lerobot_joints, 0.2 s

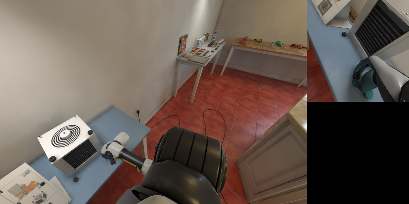R joints -4 10 96 23 -57 -23, 418 -252 21, 0 0 -100, 94 34 0, 18, tips 15 31 124, 24 63 125, 6 64 125, -10 41 57, -22 41 52. Torso joints 446. Base. Head -64 42. Camera 27 -79 795, 33 -67 -67, -90 -44 0
{"j1.pos": -3.6, "j2.pos": 9.9, "j3.pos": 95.5, "j4.pos": 23.1, "j5.pos": -57.2, "j6.pos": -22.9, "grip.pos": 19, "thumb_x.pos": 15.2, "thumb_y.pos": 30.5, "thumb_z.pos": 124.0, "index_x.pos": 23.7, "index_y.pos": 62.7, "index_z.pos": 125.1, "middle_x.pos": 5.8, "middle_y.pos": 63.9, "middle_z.pos": 125.0, "ring_x.pos": -9.6, "ring_y.pos": 41.0, "ring_z.pos": 57.3, "little_x.pos": -21.5, "little_y.pos": 40.6, "little_z.pos": 51.8, "t1.pos": 445.7, "forward.pos": 0.0, "left.pos": 0.0, "turn_left.pos": 0.0, "pan.pos": -63.9, "tilt.pos": 42.0}

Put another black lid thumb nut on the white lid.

{"j1.pos": -3.7, "j2.pos": 12.5, "j3.pos": 100.0, "j4.pos": 25.5, "j5.pos": -61.4, "j6.pos": -22.2, "grip.pos": 3, "thumb_x.pos": 16.2, "thumb_y.pos": 41.0, "thumb_z.pos": 121.0, "index_x.pos": 22.7, "index_y.pos": 57.6, "index_z.pos": 123.1, "middle_x.pos": 5.6, "middle_y.pos": 58.2, "middle_z.pos": 123.0, "ring_x.pos": -9.7, "ring_y.pos": 41.5, "ring_z.pos": 56.9, "little_x.pos": -21.5, "little_y.pos": 41.5, "little_z.pos": 50.9, "t1.pos": 445.7, "forward.pos": 0.2, "left.pos": 0.1, "turn_left.pos": 0.0, "pan.pos": -63.8, "tilt.pos": 42.0}
